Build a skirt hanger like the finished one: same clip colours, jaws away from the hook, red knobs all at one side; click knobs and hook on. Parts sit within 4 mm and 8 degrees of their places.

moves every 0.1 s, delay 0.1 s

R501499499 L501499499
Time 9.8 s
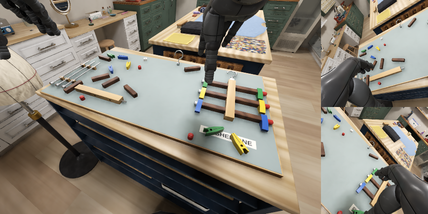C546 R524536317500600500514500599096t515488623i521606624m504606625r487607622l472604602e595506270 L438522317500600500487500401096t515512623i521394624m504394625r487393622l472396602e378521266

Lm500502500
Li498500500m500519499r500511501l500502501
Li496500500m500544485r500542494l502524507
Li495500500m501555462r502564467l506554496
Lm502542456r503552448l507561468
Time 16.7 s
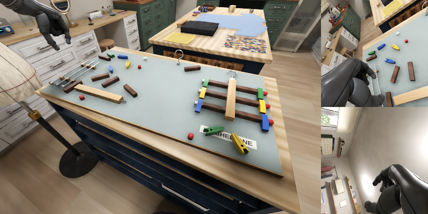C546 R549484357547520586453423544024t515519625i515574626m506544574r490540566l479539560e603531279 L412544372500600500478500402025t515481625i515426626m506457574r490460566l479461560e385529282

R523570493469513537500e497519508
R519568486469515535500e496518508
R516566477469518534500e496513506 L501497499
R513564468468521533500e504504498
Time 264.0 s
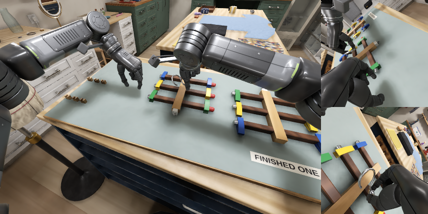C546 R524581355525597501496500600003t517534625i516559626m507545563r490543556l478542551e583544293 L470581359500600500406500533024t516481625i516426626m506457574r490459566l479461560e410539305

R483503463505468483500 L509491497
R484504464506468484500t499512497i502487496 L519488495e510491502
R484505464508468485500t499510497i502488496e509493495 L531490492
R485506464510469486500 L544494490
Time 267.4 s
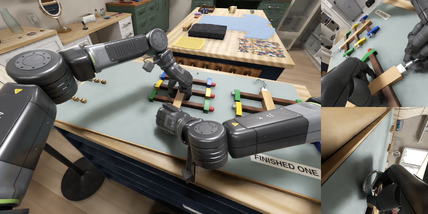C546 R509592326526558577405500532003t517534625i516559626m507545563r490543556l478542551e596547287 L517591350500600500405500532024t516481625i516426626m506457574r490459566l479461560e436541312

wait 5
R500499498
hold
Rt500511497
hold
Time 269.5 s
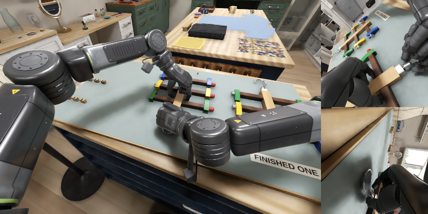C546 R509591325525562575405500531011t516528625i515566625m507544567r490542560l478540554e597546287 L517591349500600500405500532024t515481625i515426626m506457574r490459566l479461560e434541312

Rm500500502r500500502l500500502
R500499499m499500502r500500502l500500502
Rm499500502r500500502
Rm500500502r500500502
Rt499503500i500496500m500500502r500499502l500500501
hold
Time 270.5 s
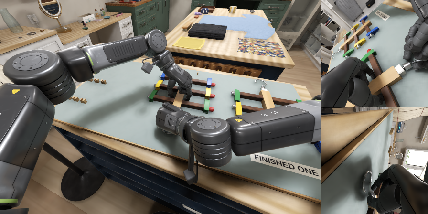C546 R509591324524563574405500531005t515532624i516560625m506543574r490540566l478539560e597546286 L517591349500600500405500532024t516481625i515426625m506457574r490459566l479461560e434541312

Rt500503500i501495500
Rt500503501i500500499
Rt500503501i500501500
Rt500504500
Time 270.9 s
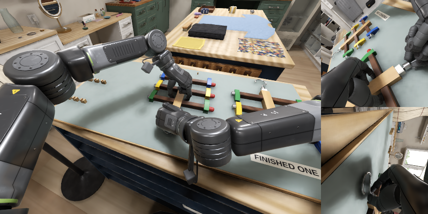C546 R509591324524563574405500531000t515535624i516556626m506544574r490540566l478539560e597546286 L517591349500600500405500533024t515481625i515426625m506457574r490459566l479461560e434541312

Rt500506499
Rt500504499i500499499
Rt500507497i501492497m500500499r500500499l501500499
Rm500500498r500501498l501500498
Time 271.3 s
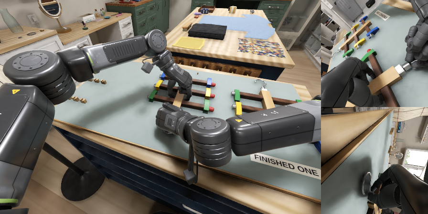C546 R509591324524563574405500531000t515540624i516558626m506544574r490540566l478539560e597546286 L517591349500600500405500532024t515481625i515426625m506457574r490459566l479461560e434541312

Rt501506498m500500497r500500497l501500497
R500499499500500501500t501504499i501495499m500500497r500500497 L500499499500501501500
R500499500m500500497r500500497l500500498 L500499498e502497499
R501499502 L500499497e501496499
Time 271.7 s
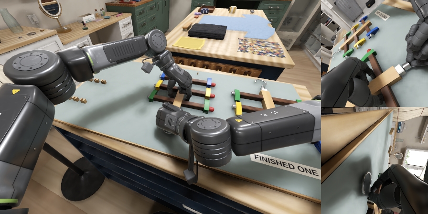C546 R509591324524563574405500531000t515542623i516554625m506544571r490540563l479539557e597546286 L517591349500600500406500533024t515481625i515426625m506457574r490459566l479461560e435541312

R502499504m500500498r500501499l500501499 L498500495
R503499507m500500499 L497500493
R503500508 L497501492i501500501
R504500509m500500501 L497502490t501500500
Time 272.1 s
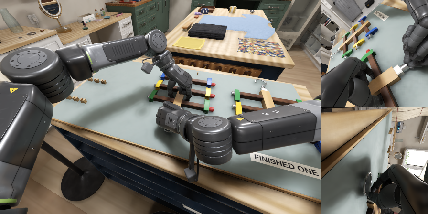C546 R509591325523563574405499530000t515542623i517554625m506544569r490541561l479540555e598546286 L517591348500600501406500533024t514480625i514425625m506457574r490459566l479461560e434540312

R504501510l500499501 L497503490t503501500
R505501510i500495498r500500501 L498503490
L498503490t506501500
R505502510 Lt508502500i503503500
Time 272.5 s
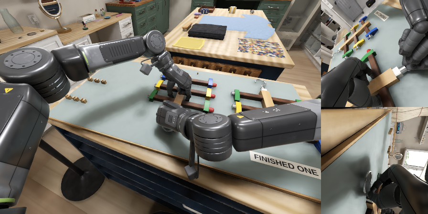C546 R509590326522564574404499530000t517542623i517554625m506544570r490541562l479540556e598546286 L516591348501600501405500532024t510480624i513424626m506457574r490459566l479461560e432540312

R505502508 L499504492
R504502505e502499499 L500503495t510502501
R503502502 L500502499i504504500
R502501498 L501501501t511502501
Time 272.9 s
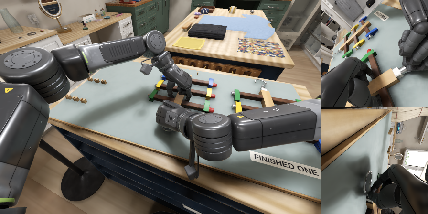C546 R509590326523563574405499530000t517542623i516555625m506544570r491541562l479539556e598546286 L516591348501600501405500532025t511480624i514425625m506457574r490459566l479461560e432540312

R501501497 L501501502
R500501496 L500500501t508501500
L500499500
R500501497
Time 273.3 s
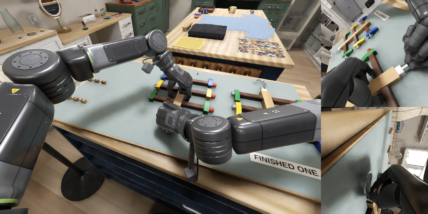C546 R509591325524563574405499531000t515542623i516555625m506544570r491541562l479539556e597546286 L517591349500600500406500533024t518481625i517427626m506457574r490459566l479461560e435541312

Rt502504499 Lt502501500
Lt501500500i498499500
Lt500501500i499498500
Rt502503499i501496499 Lt499500500i498498500
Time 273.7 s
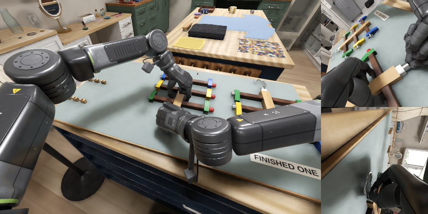C546 R509591324524563574405499531000t515542623i516555625m506544570r491541562l479539556e598546286 L517591349500600500406500533024t519481624i517428626m506457574r490459566l479461560e435541312

R500501499499500500500t500501500i500499500 L500499500t499500500
R500501499498500500500t500499500i500501500 L501499502t499500500
Rt500498500i500501500 L502498503t498500500
R500500499498500501500t501498500i500502500 L502497503
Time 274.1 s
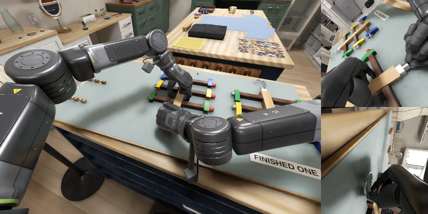C546 R509591325524564574405500531000t514542623i516556625m506544570r491541562l479539556e598546286 L517591349500600500406500533025t518481624i515426626m506457574r490459566l479461560e436541312

R500500499498500501500t501497500i500502500 L501494502t498499500
R500499499t501497500i500503499 L500490501
R500497499501500499500t500497500i499503499 L500485500
R499493499503500499500i499502500 L500482499t499500500
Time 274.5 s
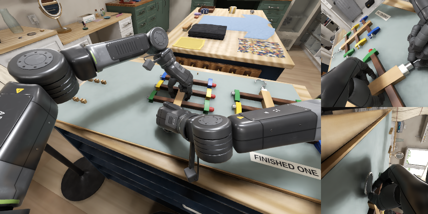C546 R509591324523566572405500531000t515539623i516558625m506544570r491541562l479539556e598546286 L518590351500600500406500533025t516481624i515426626m506457574r490459566l479461560e437541312

R499490498503500499500t500497501m500500502r500500502l500500501 L500480498
R499486499t500497501i500501501l500500502 L499480499e503489498
R500484499t500497501m500500502 L500482499
R500483499t500498500m500500502r500500502l500500502 L500485499
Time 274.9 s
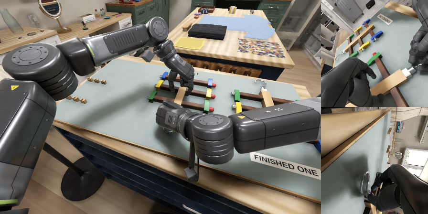C546 R509588324524563574405500531001t515535624i516560625m506544571r491541564l478539557e598544286 L518582350500600500406500533024t515481624i515426626m506457574r490459566l479461560e437537312

R500488499t500498500m500500502 L500490499
hold
Rm500500501 L499499499
hold
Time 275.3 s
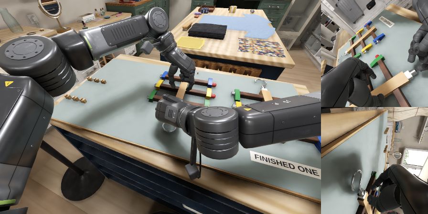C546 R509583324524563574405500531004t515533624i516561625m506544574r491541566l478539559e598541285 L518578350500600500406500533024t515481624i515426626m506457574r490459566l479461560e438535311

hold
R502494500497505501500t500494500i499506500 L496495499500495500500t500505500i500494500
R504490502493510503500t500490500i499510500e496488500 L491490500500488500500t500510500i500490500
R510487505488518506500 L478486503500477500500
R516488507483524509500 L467487504500469500500
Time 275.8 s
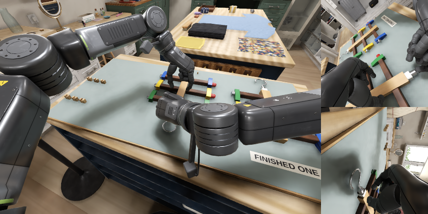C546 R510582324527567570407500537011t515528624i515565625m506544574r491541566l478539559e597539285 L516577350499600500404499527031t515485624i515421626m506457574r490459566l479461560e435533310

R522490509481529512500e500497498 L457490506500464500500e449479480
R525491510482530514500e506499496 L454492507500463500500e451476475
R528494510484530516500e510502494 L451493507500462500500e455475472
R530497510485530517500 L450495507500462500500e460479471
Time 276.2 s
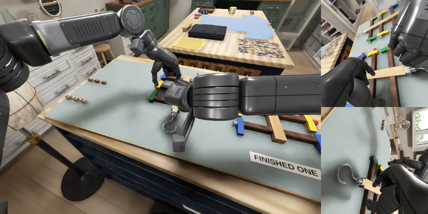C546 R518579327535584541425499567019t515523624i515570625m506544574r491541566l478539559e598537285 L502574354499600500401499483039t515490624i515416626m506457574r490459566l479461560e417526304

R531497511487530519500 L449494507500462500500e466478470
R532499510489530520500 L448495508500462500500
R532500509491530521500 L447495508500463500500e472491475
R533502508493530521500 L447496508500464500500e472503480
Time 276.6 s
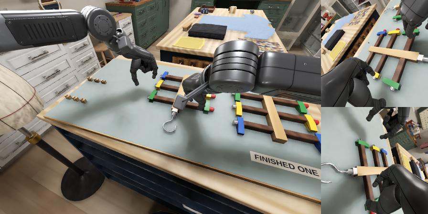C546 R529579330523597511458499591019t515523624i515570625m506544574r491541566l478539559e604539281 L482572357500600500422500437039t515490624i515416626m506457574r490459566l479461560e403517292

R532503508496530522500 L450497507500467500500e475508484
R531505507498530522500 L457496506500473500500e481510489
R529507506500529522500 L467496505500480501500
R526509504502528521500 L477496503500486501500
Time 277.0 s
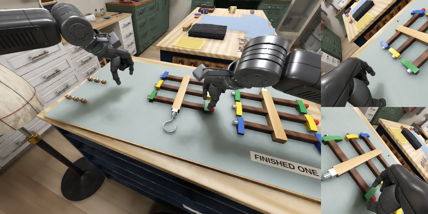C546 R540580333495600500498499600019t515523624i515570625m506544574r491541566l478539559e614546273 L462571360501600500456500410039t515490624i515416626m506457574r490459566l479461560e393519285

R519510502503523517500 L488497501
R512510500503517512500 L495498500
R505506500502509507500
R502502500 L500500499500500500500
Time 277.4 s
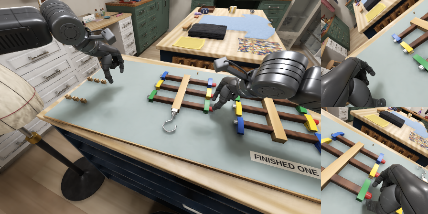C546 R547584335473596508529500596019t515523624i515570625m506544574r491541566l478539559e620552267 L456570361500600500468500405039t515490624i515416626m506457574r490459566l479461560e390520283

hold
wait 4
L501498499
hold
hold
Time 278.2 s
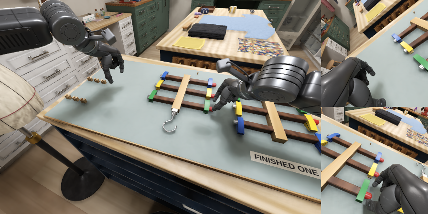C546 R548585335471595510532500595019t515523624i515570625m506544574r491541566l478539559e621553266 L456570361500600500468500405039t515490624i515416626m506457574r490459566l479461560e390520283

hold
R500503498
R500508497
R500513497
R500515498
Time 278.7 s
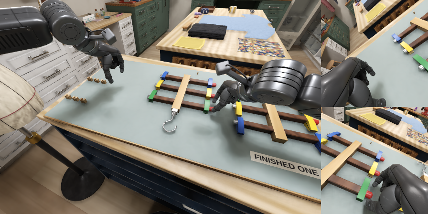C546 R547587335471595510532500595019t515523624i515570625m506544574r491541566l478539559e621554266 L456570361500600500468500405039t515490624i515416626m506457574r490459566l479461560e391520283

R499511496e500502499
R499506494
R498500493
R498500493
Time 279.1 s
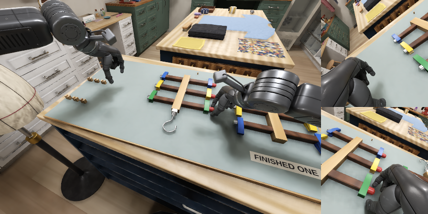C546 R547591334471595510532500595019t515523624i515570625m506544574r491541566l478539559e621555265 L456570361500600500468500405039t515490624i515416626m506457574r490459566l479461560e391520283

R499499495
hold
R501497501
R501494504
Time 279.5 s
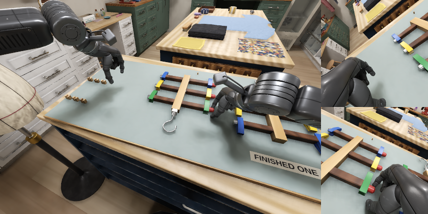C546 R547591332471595510532500595019t515523624i515571625m506544574r491541566l478539559e622555265 L456570361500600500468500405039t515490624i515416626m506457574r490459566l479461560e391520283

R501485504
R501477502 L500499499
R501480500
hold
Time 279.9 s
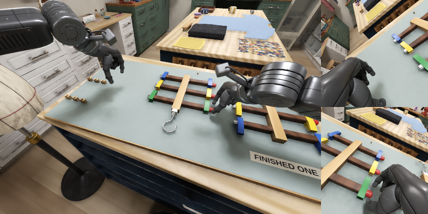C546 R547585334471595510532500595019t515523624i515571625m506544574r491541566l478539559e621553265 L456570361500600500468500405039t515490624i515416626m506457574r490459566l479461560e391520283

hold
R500499499
hold
R502495500500499499500t500495500i500505500
R506488501500497497500t500489500i500511500
